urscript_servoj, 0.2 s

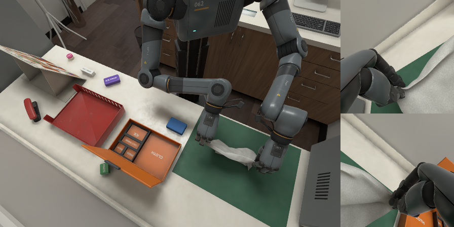R joints 27 25 -43 109 -9 -104 80, 573 -142 145, 14 -8 -99, 80 -58 16, 0, tips 13 45 123, 23 45 123, 6 55 125, -13 48 120. L joints 49 28 -47 80 43 -52 17, 705 25 122, 10 -8 -99, -82 55 -13, 0, tips 16 -39 124, 24 -52 125, 6 -51 125, -13 -48 121. Torso joints 797. Base. Camera 747 -298 800, -45 5 -89, 22 97 -5
servoj([0.4750, 0.4429, -0.7463, 1.9017, -0.1576, -1.8114, 1.4027]) # right
rq_move(255) # right
set_thumb([0.013, 0.045, 0.123]) # right
set_index([0.023, 0.045, 0.123]) # right
set_middle([0.006, 0.055, 0.125]) # right
set_ring([-0.013, 0.048, 0.120]) # right
servoj([0.8552, 0.4878, -0.8158, 1.3907, 0.7435, -0.9157, 0.2934]) # left
rq_move(255) # left
set_thumb([0.016, -0.039, 0.124]) # left
set_index([0.024, -0.052, 0.125]) # left
set_middle([0.006, -0.051, 0.125]) # left
set_ring([-0.013, -0.048, 0.121]) # left
set_torso([0.797])
set_base([0.000, 0.000, 0.0000])

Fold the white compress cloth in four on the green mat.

servoj([0.5111, 0.4299, -0.7592, 1.9212, -0.1983, -1.8741, 1.4002]) # right
rq_move(254) # right
set_thumb([0.022, 0.079, 0.103]) # right
set_index([0.022, 0.029, 0.114]) # right
set_middle([0.006, 0.041, 0.119]) # right
set_ring([-0.012, 0.048, 0.120]) # right
servoj([0.8673, 0.5444, -0.7744, 1.4526, 0.8166, -0.8923, 0.2263]) # left
set_thumb([0.022, -0.075, 0.105]) # left
set_index([0.022, -0.027, 0.113]) # left
set_middle([0.006, -0.039, 0.119]) # left
set_base([0.000, 0.000, -0.0002])
